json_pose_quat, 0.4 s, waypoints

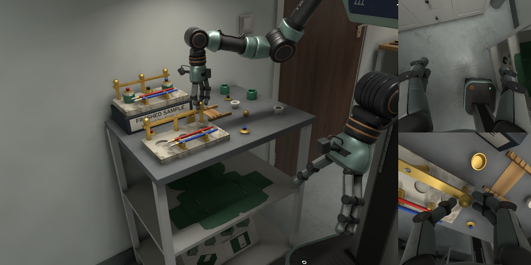R 488 -383 103, 0 0 -100, -68 -73 0, 29, tips 0 -24 146, 12 22 146, -12 22 146. L 431 241 111, 42 0 -91, 0 -100 0, 126, tips 0 75 145, 12 -74 147, -12 -74 147. Base. Camera 782 636 534, -24 -85 -46, -95 30 -6
{"right": {"position": [0.488, -0.383, 0.103], "rotation": [0.001, -0.931, 0.366, 0.003], "gripper": 0.029, "thumb": [0.000, -0.024, 0.146], "index": [0.012, 0.022, 0.146], "middle": [-0.012, 0.022, 0.146]}, "left": {"position": [0.431, 0.241, 0.111], "rotation": [0.001, 0.977, 0.000, 0.215], "gripper": 0.126, "thumb": [0.000, 0.075, 0.145], "index": [0.012, -0.074, 0.147], "middle": [-0.012, -0.074, 0.147]}, "base": [0.000, 0.000, 0.000]}

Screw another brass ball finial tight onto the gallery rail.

{"right": {"position": [0.486, -0.383, 0.103], "rotation": [0.003, -0.996, -0.094, 0.001], "thumb": [0.000, -0.023, 0.146], "middle": [-0.012, 0.021, 0.146]}, "left": {"position": [0.431, 0.240, 0.112]}}
